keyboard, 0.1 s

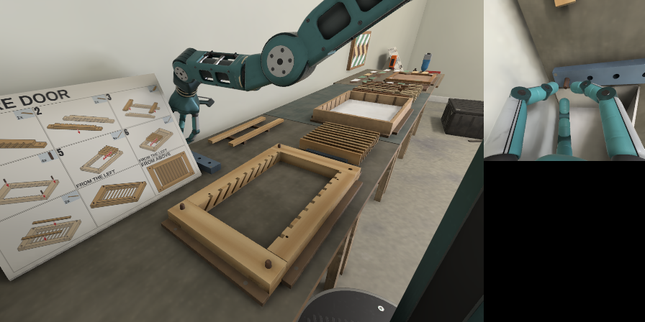R -204 293 695, -26 96 -2, 16 2 -99, 24, tips 0 -20 152, 18 10 152, -18 10 152. Base. Camera 357, -1 48 88, 100 2 0

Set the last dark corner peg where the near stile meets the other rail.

> f5 x5 thumb 0 3 0 index -2 -1 0 middle 2 -1 0
